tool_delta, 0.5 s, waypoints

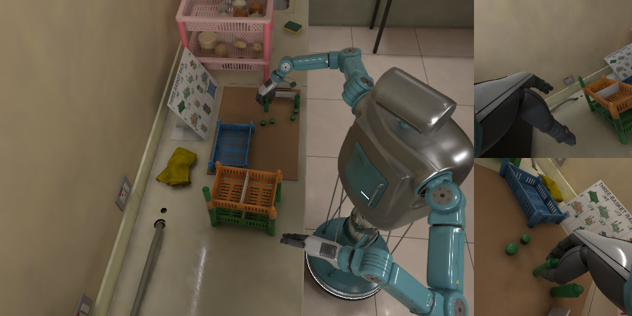R 61 1349 1284, 0 100 0, -95 0 -32, 18, tips 15 28 124, 21 60 126, 4 60 125. L 127 1023 416, -35 84 41, 89 43 -14, 96, tips 16 13 123, 21 -104 125, 4 -107 125. Base. Camera 1418, -5 81 58, 100 6 0

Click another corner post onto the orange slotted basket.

R517517457500500500485t501514496i499490497m499495498 L500500500t500500500i501499499m500500500
